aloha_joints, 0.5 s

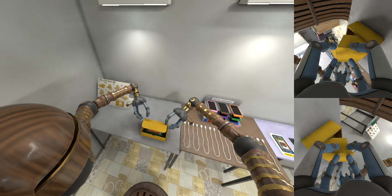R joints 17 62 -83 59 117 -94 -87, 608 67 974, -68 49 -55, -25 55 79, 40, tips 0 -30 179, 30 0 179, 0 30 179, -30 0 178. L joints 58 63 -89 76 115 -103 -83, 584 286 1000, -52 -63 -58, 3 67 -74, 65, tips 0 43 179, 41 0 179, 0 -41 179, -41 0 179. Torso joints 448. Base. Head 25 42. Camera 114 38 1699, 67 31 -67, 42 -91 0
[1.019, 1.098, -1.547, 1.335, 1.999, -1.804, -1.450, 0.33, 0.000, 0.043, 0.179, 0.041, 0.000, 0.179, 0.000, -0.041, 0.179, -0.041, 0.000, 0.179, 0.299, 1.076, -1.455, 1.032, 2.044, -1.648, -1.511, 0.20, 0.000, -0.030, 0.179, 0.030, 0.000, 0.179, 0.000, 0.030, 0.179, -0.030, 0.000, 0.178, 0.448, 0.000, 0.000, 0.000, 0.437, 0.734]

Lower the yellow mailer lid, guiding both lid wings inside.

[0.953, 1.170, -1.600, 1.366, 1.947, -1.717, -1.075, 0.66, 0.000, 0.078, 0.179, 0.077, 0.000, 0.179, 0.000, -0.077, 0.179, -0.077, 0.000, 0.179, 0.299, 1.075, -1.456, 1.032, 2.043, -1.647, -1.511, 0.20, 0.000, -0.030, 0.179, 0.029, 0.000, 0.179, 0.000, 0.030, 0.179, -0.030, 0.000, 0.179, 0.449, 0.000, 0.000, 0.000, 0.437, 0.734]
